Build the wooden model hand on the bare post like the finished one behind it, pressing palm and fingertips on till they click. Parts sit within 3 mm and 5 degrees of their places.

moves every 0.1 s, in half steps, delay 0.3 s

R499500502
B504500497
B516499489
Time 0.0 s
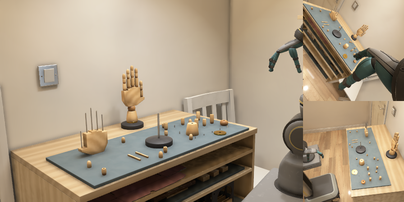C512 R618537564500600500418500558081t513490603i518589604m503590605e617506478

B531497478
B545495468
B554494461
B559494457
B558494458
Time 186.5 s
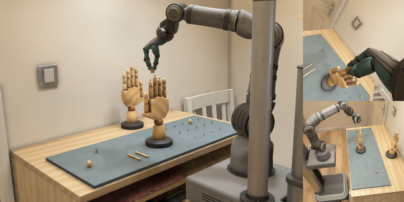C512 R496532569500600499418501557005t512528605i520544606m506547605e586506522

hold
hold
Ri499495497m499496499
hold
R497506501504500499500
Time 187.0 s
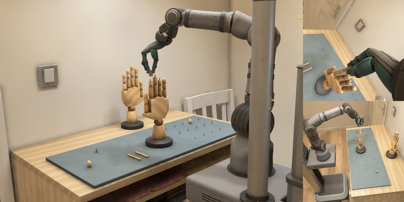C512 R496536573500600499414500551005t513528605i520545606m506547605e585506522

R496514501508500496500
R496520501t503515495i498495498m500494498
R497520501503500497500
R499512502
hold
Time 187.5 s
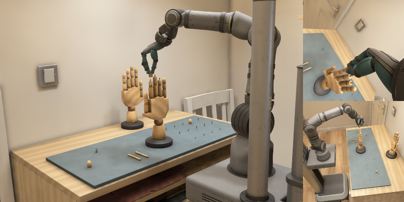C512 R495537573500600502414499551003t514529605i520543606m505547606e585506522

hold
R501508503t503518493i498492497m500490495
R501512503t503521492i498491496m500489495
R501516503m500489494
R502518501
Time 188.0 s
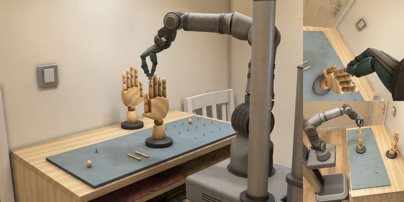C512 R495539573501600504414499551003t514530605i520543606m505548606e585506522

R502520501i497493497m499488494
R500520500
R499514502
Ri498496498
R501510504
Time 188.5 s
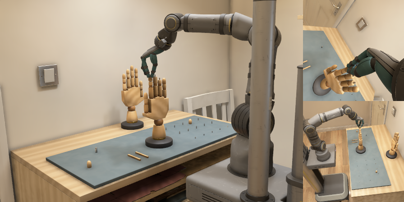C512 R495540573501600504414499551002t513530604i521540605m506549606e585506522

R501506504
hold
Ri499497498m499486493
hold
Rm498488494
Ri499498499m497487493
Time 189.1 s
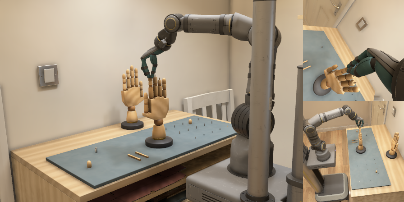C512 R495540573501600504414499551001t513530605i520540605m506548606e585506522

R501506503
R501502504t505519492i499499499m499488494
R501500504t503514495i499500500m499491496
Rt501505499i500499500m499497499
R501500504t499499500i501500500m500501500
